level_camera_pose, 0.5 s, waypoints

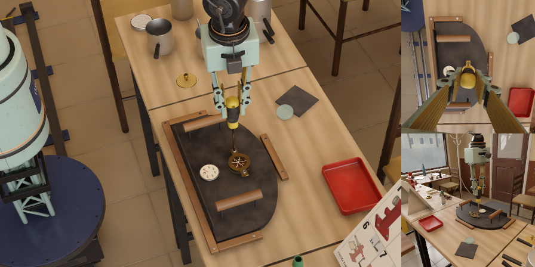R 0 1200 1095, 0 100 0, 99 0 16, 31. Camera 1411, -5 76 64, 100 6 0
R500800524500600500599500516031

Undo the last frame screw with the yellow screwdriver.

R500798524500600500594500533020
